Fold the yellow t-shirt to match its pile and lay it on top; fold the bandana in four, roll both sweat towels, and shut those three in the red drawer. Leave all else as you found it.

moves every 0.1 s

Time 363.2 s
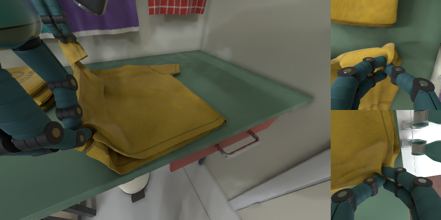C543 R476528270500600500525500403000t500491645i512502646m488502646e542477303 L436513338496599510460489591000t500505647i512493648m488495646e420434263 E485542

R506501501500497500500 L514489508
R506501502500497500500 L516493509
R506501503500497500500 L517496509501500501500
R506501503500497500500 L518499508
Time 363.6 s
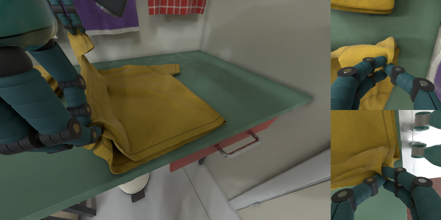C543 R478528271500600500530500405000t500491645i512502646m488502646e545477304 L443509342495599511460488591000t500505647i512493648m488495646e426435266 E485542

R507502502500497500500 L518503508
R507502502 L517507507
R507503503500498499500 L516509507
R507504503500498499500 L516510506
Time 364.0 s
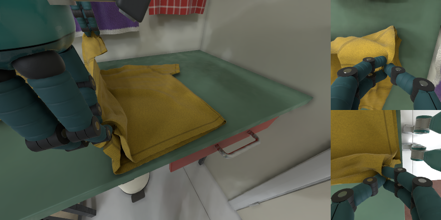C543 R481529273500600501533501406000t500491645i512502646m488502646e548477305 L450511345495599511460488591000t500505647i512493648m488495646e432438269 E485542

R507504503500498500500 L516512506
R506504503500498500500 L516512506
R506504503499498500500 L515512506
R506505503499498500500 L514512505
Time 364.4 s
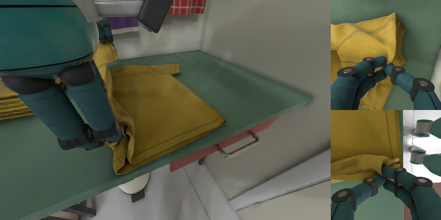C543 R484531274500600500536500407000t500491645i512502646m488502646e551478305 L457516348495599511460488591000t500505647i512493648m488495646e439443272 E485542

R505505502 L514513505
R505505501500499500500 L514514505
R505505502 L514515504
R505505503500499500500 L513515504
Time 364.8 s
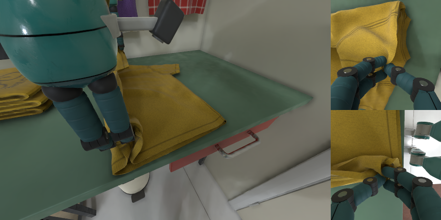C543 R486533275500600500538500407000t500491645i512502646m488502646e554479305 L463522350495599511460488591000t500505647i512493648m488495646e445449274 E485542

R505505502500498500500 L512516504
R505505502 L512516504
R505506502500499500500 L512515504
R505506502 L512515504
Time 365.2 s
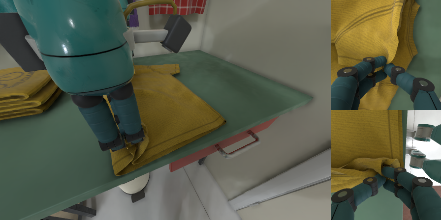C543 R488536276500600500540500408000t500491645i512502646m488502646e557480306 L469529352495599511460488591000t500505647i512493648m488495646e452457275 E485542

R505506502 L512515504
R504506502 L512515505
R504506502 L510512503500499499500e538537494
Le528527494
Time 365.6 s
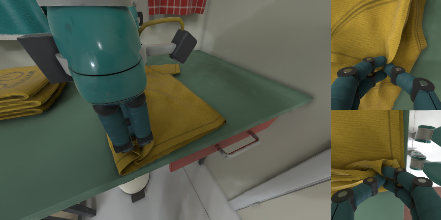C543 R490539277500600500540500408000t500491645i512502646m488502646e559482305 L474535354495599511460488591000t500505647i512493648m488495646e464470274 E485542

R501501500 L501501500
hold
hold
L500500500
